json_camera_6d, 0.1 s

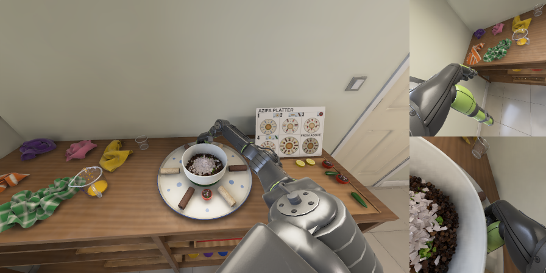R -9 79 855, 0 80 61, -89 -27 36, 30, tips 14 13 124, 15 73 126, 7 44 69, -10 41 61, -22 40 55. L -511 214 -40, 0 80 60, 64 46 -61, 96, tips 15 12 123, 21 -106 124, 4 -106 125, -13 -107 122, -28 -104 102. Base. Head -40 37. Camera 614, 0 -80 -60
{"right": {"position": [-0.009, 0.079, 0.855], "rotation": [-0.455, 0.540, -0.708, -0.890, -0.273, 0.364], "gripper": 0.030, "thumb": [0.014, 0.013, 0.124], "index": [0.015, 0.073, 0.126], "middle": [0.007, 0.044, 0.069], "ring": [-0.010, 0.041, 0.061], "little": [-0.022, 0.040, 0.055]}, "left": {"position": [-0.511, 0.214, -0.040], "rotation": [0.766, -0.389, 0.511, 0.642, 0.463, -0.611], "gripper": 0.096, "thumb": [0.015, 0.012, 0.123], "index": [0.021, -0.106, 0.124], "middle": [0.004, -0.106, 0.125], "ring": [-0.013, -0.107, 0.122], "little": [-0.028, -0.104, 0.102]}, "base": [0.000, 0.000, 0.000], "head": [-0.697, 0.649]}

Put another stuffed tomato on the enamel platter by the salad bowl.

{"right": {"position": [-0.009, 0.079, 0.855], "rotation": [-0.456, 0.540, -0.707, -0.890, -0.273, 0.364], "gripper": 0.035, "thumb": [0.015, 0.009, 0.124], "index": [0.015, 0.077, 0.126], "middle": [0.007, 0.044, 0.069], "ring": [-0.010, 0.041, 0.061], "little": [-0.021, 0.040, 0.055]}, "left": {"position": [-0.510, 0.214, -0.040], "rotation": [0.766, -0.389, 0.511, 0.642, 0.464, -0.610], "gripper": 0.096, "thumb": [0.015, 0.012, 0.123], "index": [0.021, -0.106, 0.124], "middle": [0.004, -0.106, 0.125], "ring": [-0.013, -0.107, 0.122], "little": [-0.028, -0.104, 0.102]}, "base": [0.000, 0.000, 0.000], "head": [-0.697, 0.649]}
